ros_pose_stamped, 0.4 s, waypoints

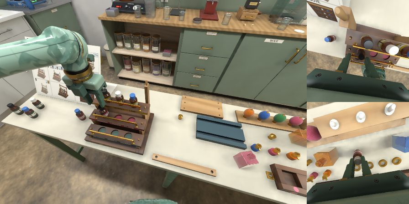R 344 -715 66, -2 0 -100, -22 -97 0, 19. L 464 214 171, 0 1 -100, -23 -97 -1, 42. Base. Head 0 50. Camera 172 0 519, 64 0 -77, 0 -100 0
right_pose: {position: {x: 0.3442, y: -0.7155, z: 0.0657}, orientation: {x: -0.994, y: 0.113, z: 0.009, w: 0.000}}
right_gripper: {position: 0.0192}
left_pose: {position: {x: 0.4640, y: 0.2137, z: 0.1709}, orientation: {x: -0.993, y: 0.115, z: 0.001, w: 0.006}}
left_gripper: {position: 0.0422}
base: {forward: 0.0000, left: 0.0000, turn_left: 0.000}
head: {pan: 0.000, tilt: 0.871}

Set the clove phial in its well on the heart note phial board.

right_pose: {position: {x: 0.3445, y: -0.7156, z: 0.0672}, orientation: {x: -0.994, y: 0.113, z: 0.009, w: 0.000}}
right_gripper: {position: 0.0000}
left_pose: {position: {x: 0.4834, y: 0.2912, z: 0.1579}, orientation: {x: -0.993, y: 0.114, z: 0.002, w: 0.004}}
base: {forward: 0.0000, left: 0.0001, turn_left: 0.000}
